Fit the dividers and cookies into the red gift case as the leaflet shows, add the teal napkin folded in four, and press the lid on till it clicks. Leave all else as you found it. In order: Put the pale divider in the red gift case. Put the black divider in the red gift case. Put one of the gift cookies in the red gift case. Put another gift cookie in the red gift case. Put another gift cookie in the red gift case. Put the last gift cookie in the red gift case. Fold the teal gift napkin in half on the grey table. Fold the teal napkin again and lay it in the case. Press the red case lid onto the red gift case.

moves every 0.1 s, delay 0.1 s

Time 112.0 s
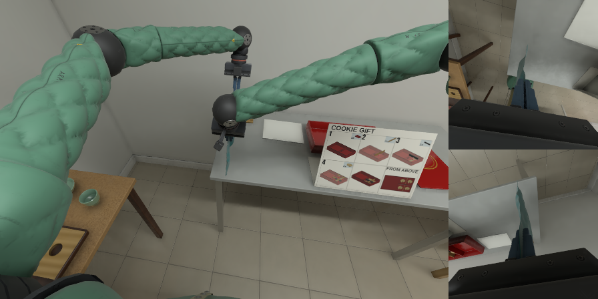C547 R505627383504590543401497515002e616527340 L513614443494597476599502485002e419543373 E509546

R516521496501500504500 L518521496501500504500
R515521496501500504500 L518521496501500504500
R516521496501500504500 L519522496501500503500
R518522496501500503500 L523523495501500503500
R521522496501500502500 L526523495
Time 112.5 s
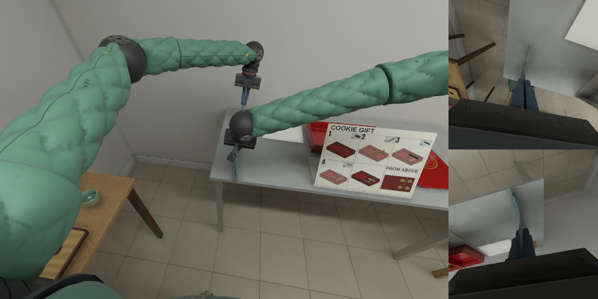C547 R513639382498590544402490515002e626537337 L523626441487596477598510485002e430548375 E509546

R522522495500500502500 L527522495501500502500
R522522495500500502500 L526522495
R522522495500500502500e518517489 L527521495501500501500
R522521496501500502500e519515488 L526522495501500502500
R523521495501500502500 L526522495501500502500
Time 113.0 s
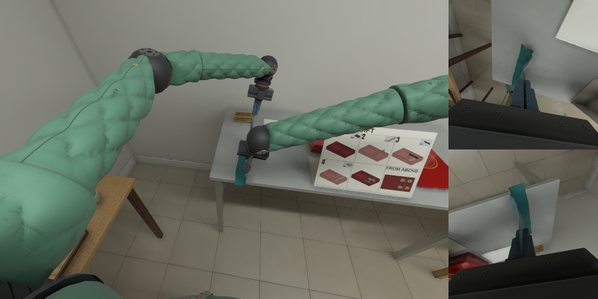C546 R525652380494589544402486515002e636545331 L537639439484596478598513485002e446556375 E509546

R522520495 L527519495501500501500
R524521495500500502500 L528520494501500501500
R525520495 L528519495501500502500
R525519495501500502500 L528518495
R524518495 L528519494501500501500
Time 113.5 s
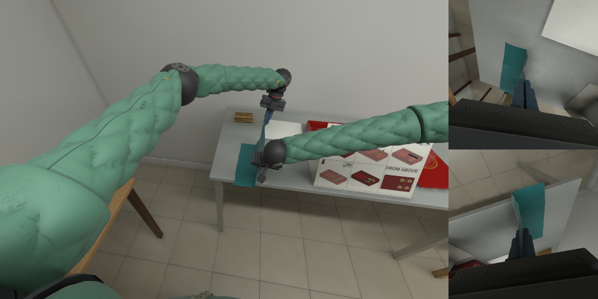C546 R539665378491589545403482515002e649555320 L554652437480595478597517485002e468566371 E509546

R524517495500500501500 L526518495501500502500
R522516495500500501500 L525517494
R519513496500500502500 L521514494501500501500
R511507497 L511507496
hold
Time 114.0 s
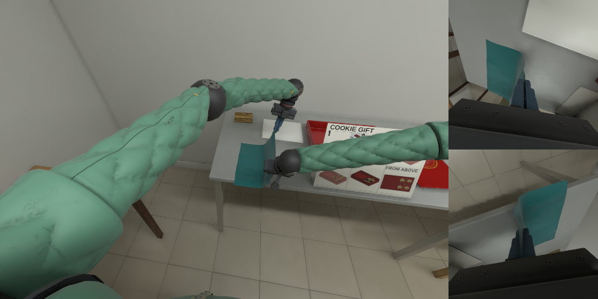C546 R549673376488588545403480515002e656559312 L566661435478595478597520486002e484573365 E509546

hold
L497498498
hold
R500499498
hold
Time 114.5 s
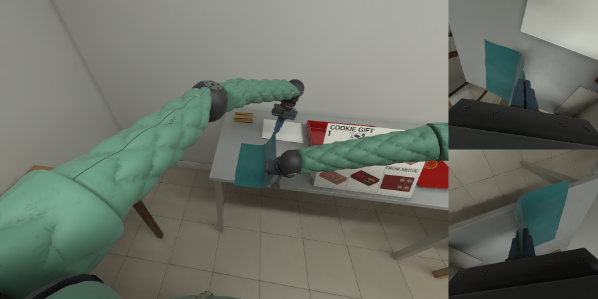C546 R550673376489588545403480515002e657559312 L566661435478595479597519486002e485573365 E509546

hold
R498499499500500499500 L496499499500500499500
R494500499500501495500 L486499501499501494500
R489501499499501491500e477495524 L476500501498502487500
R486501500498501489500 L468500503497502483500
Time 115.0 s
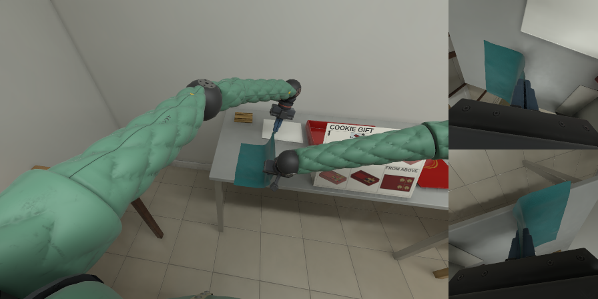C546 R547674376495589545402486516002e651558318 L561661436486596477598511484002e473573369 E509546

R486501500498502489500 L467500502497502482500
R489502499498502489500 L469502502498502483500
R491502499499502489500 L473505502498502484500
R491503499499502489500 L476510502498501488500
R489504499498501489500 L475514502498500490500
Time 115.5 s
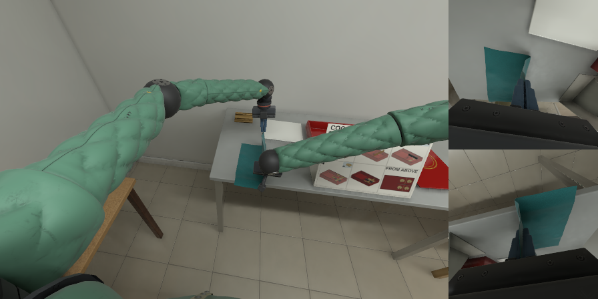C546 R544675376512590542402505519002e641557327 L549663437511596473597484481002e450576373 E509546

R488505500498501490500 L476515503498500492500
R487505501498501490500 L475517504498500492500
R486508501499501491500 L478517503499500492500
R486509501499500492500 L479518503499500492500
R487510500499500492500 L483517502499500493500
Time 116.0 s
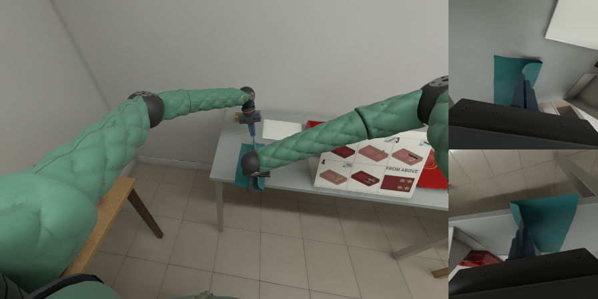C547 R538680377528588539404522520002e625558338 L537673439525592470593469481002e435585371 E509546

R488510500499500493500 L487516502500500494500
R489511499499500493500 L489515502500500495500
R490511499499500492500e475519510 L490515502499500495500
R492510500498500492500e481524506 L492515501499500495500e512516496
R493509499498500492500e484524504 L493515501500499496500e512515496
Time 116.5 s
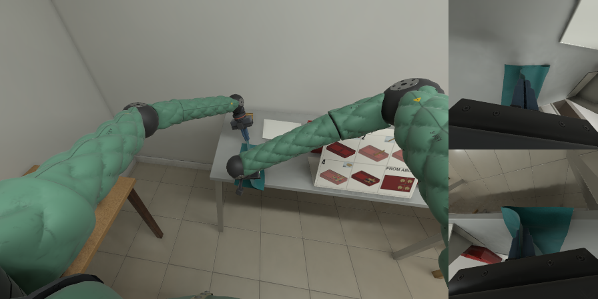C546 R532686378541584536409536519002e611563345 L531682440534588467589459482002e429593369 E509546

R495507499499500492500e482518505 L494514502500499496500
R496507498499500493522 L495513500500500496522
R502501498500500496500 L502504499
R507496496 L507497498
R507495496 L508494498
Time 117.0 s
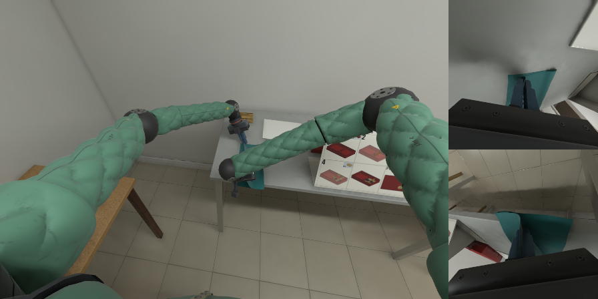C547 R532689378550580534413546518013e605570347 L530689440539586467587453482014e429598367 E509546

R504497498
hold
hold
hold
hold
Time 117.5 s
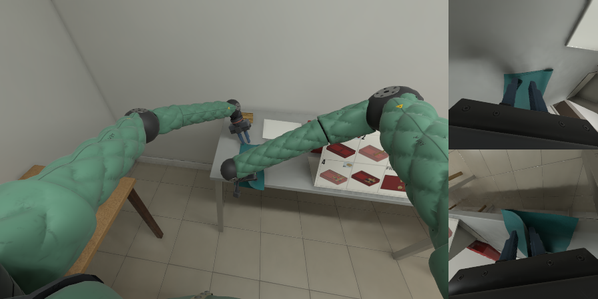C547 R532688378549580534413546518024e606569347 L531688440539586467587454482024e429598367 E509546

R500498499
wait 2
R499497498 L499496500
R490490496 L495488503
R480483494 L489478507
R474478493 L485472509
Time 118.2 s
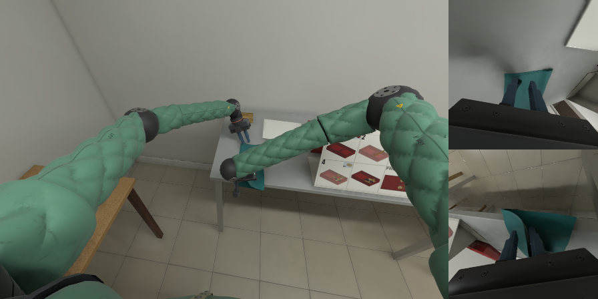C547 R529686377549580534413546518024e603567348 L529685441539586467587454482024e427595368 E509546

R473477492 L485471509
R474477492 L486471508
R474475492 L488468508
R477467492 L489460506
R482462492501500500500e491481504 L492454500
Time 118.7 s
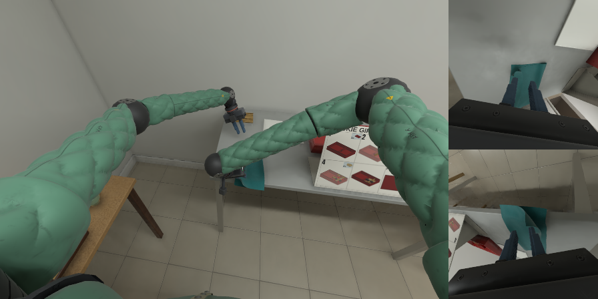C547 R517675374549580534413546518024e597564350 L523671446539586467587454482024e422589369 E509546

R495468489507504504500e503484500 L499459483503499504500
R509478487515508507500e518496495 L505470466505498508500
R519493486521512512500e529509491 L511480455507498511500
R524506487525513515500e529520489 L513486452507497511500
R527514488527514517500e532530486 L513490450507497511500
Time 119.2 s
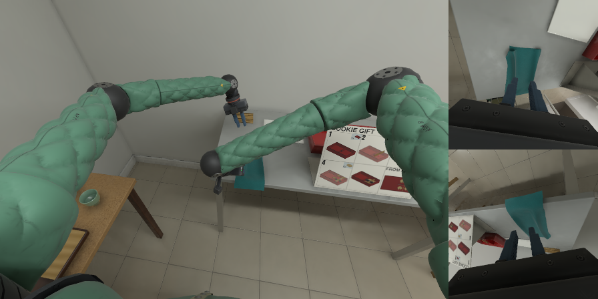C546 R516662369545577544412532535024e602559349 L523654435531592475591464481024e410576370 E509546

R526515488527514518500 L512489451507498511500
R525515487526513519500 L511489451508498511500
R525515487526512521500 L511489451508497510500e512477505
R523515487526511522500 L512489450507497510500
R519516489525510522503 L512489452507498510500
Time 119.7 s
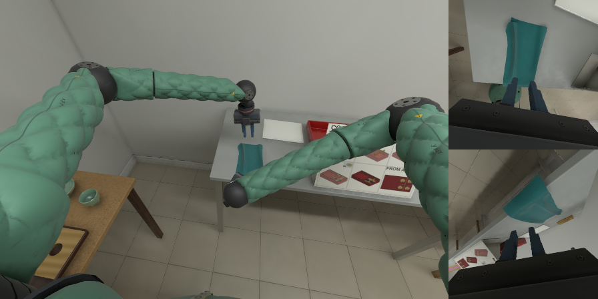C546 R529670363535563569422478559024e619575340 L528648410514599490597485483024e406561371 E509546

R513517493524508523500 L509490461506498509500
R508519496524507525515e517540476 L507492471505498506500
R502520499524507526500e511539479 L503496483502499504500
R496521501523505526514e504540481
R490523503523504526500e498542482
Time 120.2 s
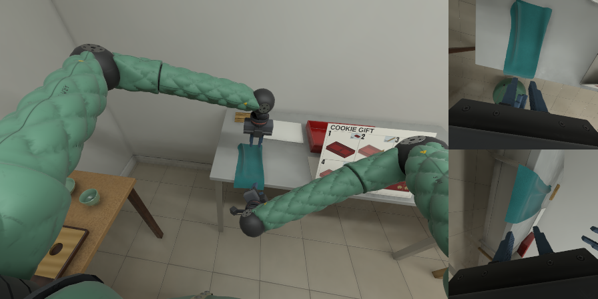C546 R535680360525541588455425548040e629597328 L532645392500600501599500486024e412553374 E509546

R486523505522502526511
R484521506520501525500e496548475
R484519506517500522500e500550468
R490511503510499513500e501533477
hold
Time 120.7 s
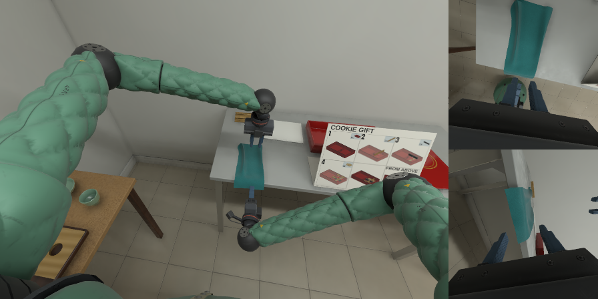C546 R529692363516514598498401515065e629622315 L532645392500600500599500485024e413553373 E509546

R499499500
R499499500500500500500
R499499500
hold
hold
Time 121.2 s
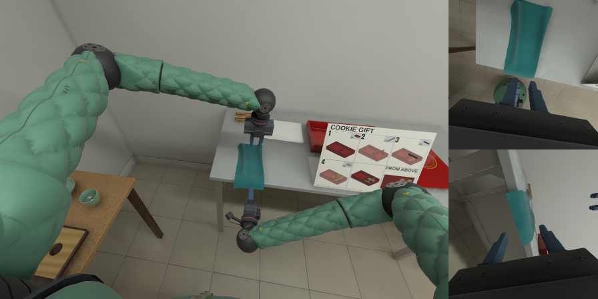C546 R528693363515512598502401512065e629624313 L532645392500600500599500485024e413553373 E509546

R499498500 L499498499
hold
hold
R499499500 L499499499
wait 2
R500499511e502504495
R501500522e504507491
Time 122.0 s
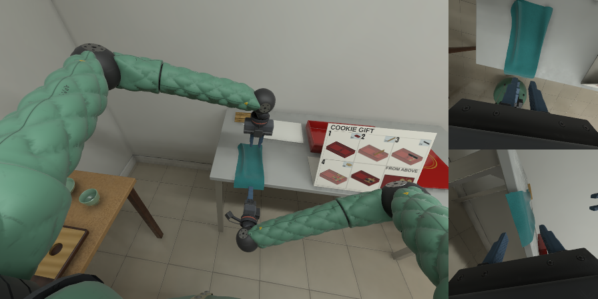C546 R528693364515512598502401512065e629625312 L532645392500600500599500485024e412553373 E509546

R502500527e501504496
R501500528500500500497e497499503
R500496521e496496506
R499492511500500500479e498495505
R498490500e500496503
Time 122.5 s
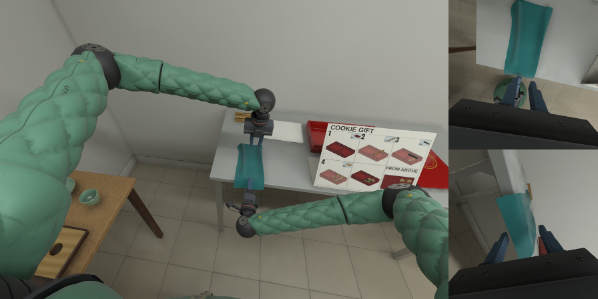C546 R529693377516512598502401512052e629625312 L532645392500600500599500485024e412553373 E509546

R498489494500500500482
R499493497
R500497503500500500487
R500502503
R500505500500500500493
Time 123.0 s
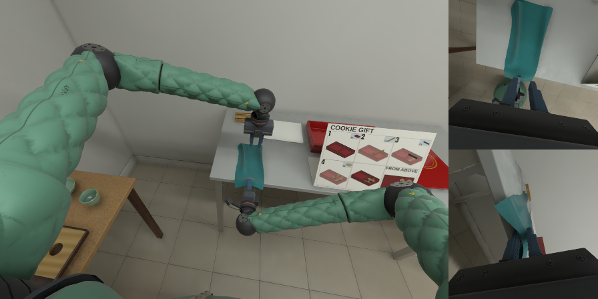C546 R529690378516512598502401512014e630624312 L532645392500600500599500485024e412553373 E509546

R499506498500500500493
R499505498500500500495
R499503499
hold
hold
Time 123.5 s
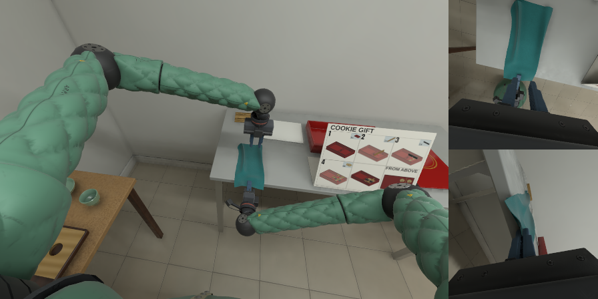C546 R528693378516512598502401512002e629625312 L532645392500600500599500485024e412553373 E509546

R500501499
hold
hold
R500489501493500501500e506489504 L481498502
R501477504487500502500e513478506 L463498504
R500467507485500502500e516473507 L450498506
